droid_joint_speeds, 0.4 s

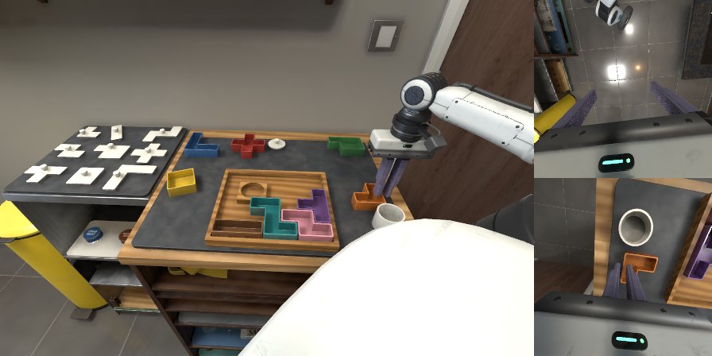R joints 108 118 -103 105 83 -95 39, 219 -608 47, 0 0 -100, 77 63 0, 14. L joints 11 112 -12 122 -72 79 -111, 323 417 127, 0 0 -100, -68 73 0, 128. Torso joints 360. Base. Head -48 40. Camera 127 -63 479, 52 -57 -64, -74 -67 0

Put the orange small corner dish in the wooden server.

[-0.01, 0.00, -0.03, -0.01, -0.01, 0.04, 0.00, 1.00, 0.00, 0.00, 0.00, 0.00, 0.00, 0.00, 0.00, 0.00, 0.000, 0.000, 0.000, 0.000, 0.00, 0.00]
